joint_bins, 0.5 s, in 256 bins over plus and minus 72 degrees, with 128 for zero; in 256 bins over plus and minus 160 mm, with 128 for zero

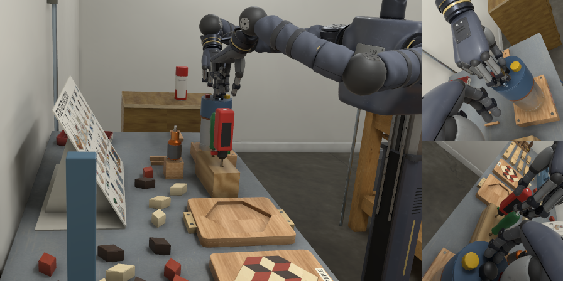R joints 80 54 -72 100 107 -70 -35, 517 -181 218, 0 0 -100, 22 98 0, 32, tips 15 23 124, 24 70 125, 6 70 126, -10 40 66, -22 39 60. L joints 85 19 -70 83 94 -72 -19, 542 -49 257, 0 0 -100, -15 99 0, 33, tips 14 -23 124, 24 -70 125, 7 -70 125, -10 -40 66, -21 -39 59. Torso joints 744. Base. Camera 1144 1195 509, -39 -88 -28, -92 39 7

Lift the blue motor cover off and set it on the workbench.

128 128 128 128 128 128 128 59 128 132 128 128 125 128 128 124 128 128 128 128 128 128 128 128 128 128 128 128 128 128 86 128 128 128 128 128 128 128 128 128 128 128 128 128 128 128 128 128 128 128
